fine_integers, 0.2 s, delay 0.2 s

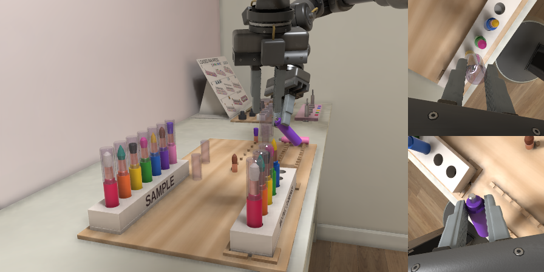R 400 -222 136, 14 52 -84, 64 -70 -32, 22. L 432 39 219, 4 -21 -98, -99 -17 0, 23. Base. Camera 424 650 315, 18 -95 -24, -98 -18 -4
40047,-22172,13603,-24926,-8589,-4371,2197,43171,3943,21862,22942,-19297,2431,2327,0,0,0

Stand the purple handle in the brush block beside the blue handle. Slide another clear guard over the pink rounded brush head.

40395,-16547,13705,-22301,-10877,-6901,1212,43186,3862,21866,22943,-19302,2425,1948,2,0,-2
